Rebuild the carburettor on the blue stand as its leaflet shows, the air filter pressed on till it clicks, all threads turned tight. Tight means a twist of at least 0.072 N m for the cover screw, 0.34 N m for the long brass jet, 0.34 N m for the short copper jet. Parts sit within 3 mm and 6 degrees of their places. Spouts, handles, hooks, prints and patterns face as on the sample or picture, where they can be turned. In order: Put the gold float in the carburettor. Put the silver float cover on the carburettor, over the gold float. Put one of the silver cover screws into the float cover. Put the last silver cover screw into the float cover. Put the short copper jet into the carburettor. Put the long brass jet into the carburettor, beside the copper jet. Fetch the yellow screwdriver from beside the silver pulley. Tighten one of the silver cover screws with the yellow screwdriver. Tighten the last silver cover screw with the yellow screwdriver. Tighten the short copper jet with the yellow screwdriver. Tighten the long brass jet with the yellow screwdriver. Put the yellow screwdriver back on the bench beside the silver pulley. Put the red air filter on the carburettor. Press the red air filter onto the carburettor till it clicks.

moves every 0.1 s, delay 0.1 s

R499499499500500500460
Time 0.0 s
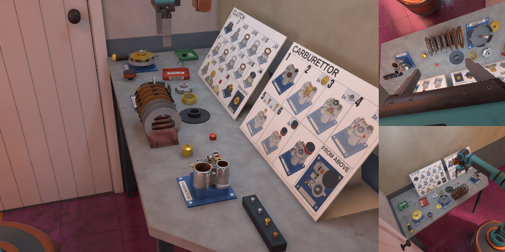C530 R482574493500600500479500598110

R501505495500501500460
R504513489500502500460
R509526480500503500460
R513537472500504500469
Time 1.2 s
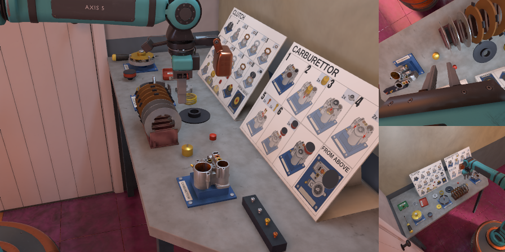C530 R494610468500600500493500600024

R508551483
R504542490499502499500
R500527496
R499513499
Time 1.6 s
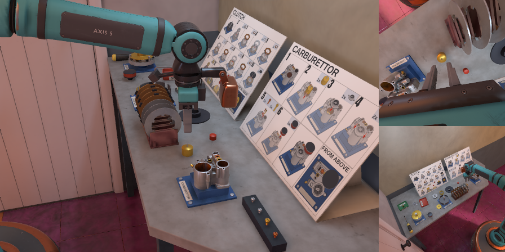C530 R497627462500600500496500600024

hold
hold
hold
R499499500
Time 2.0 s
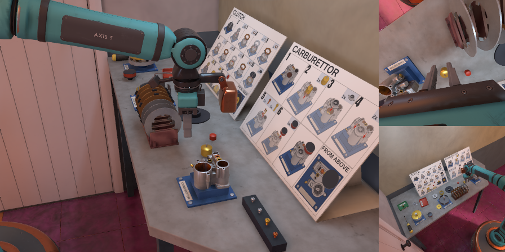C530 R497629462500600500497500600024

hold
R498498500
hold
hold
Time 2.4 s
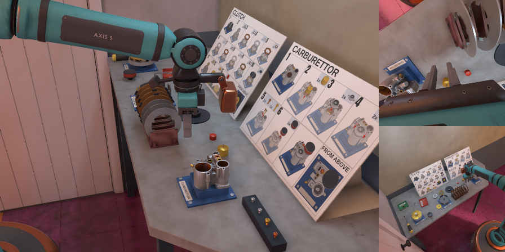C530 R497629462500600500497500600024

hold
R501499500
R508500500
R518501499
R531502499
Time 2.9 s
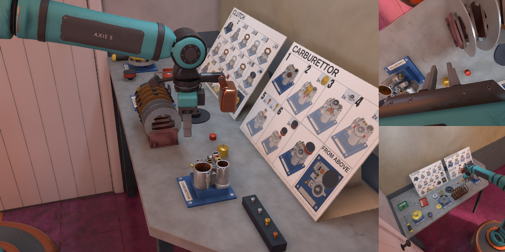C530 R498629462500600500497500600024

R541503498
R546504498
R546504498
R538502498
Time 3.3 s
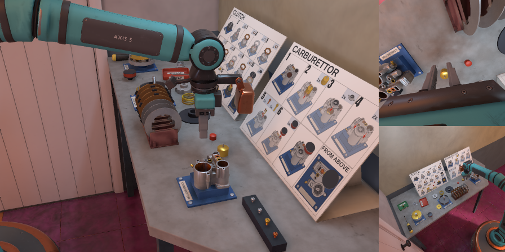C530 R508630462500600500497500600024

R528501499
R516500499
hold
hold
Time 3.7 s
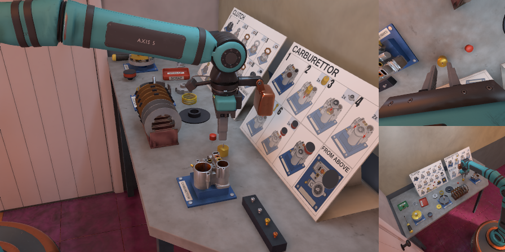C530 R521631461500600500497500600024

hold
hold
R499507500
R499515501
R499521501
